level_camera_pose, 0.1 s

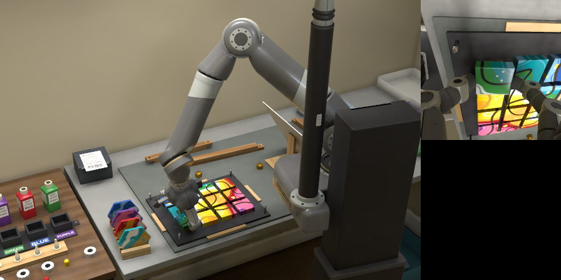R -81 1302 1643, 9 96 25, -44 -19 88, 51, tips 0 -34 175, 30 124 157, 0 41 179, -30 125 157. Base. Camera 1363, 0 52 85, 100 1 0
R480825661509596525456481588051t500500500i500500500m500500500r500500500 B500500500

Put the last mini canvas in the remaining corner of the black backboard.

R480827661509596525456481588036t500507498m500490499
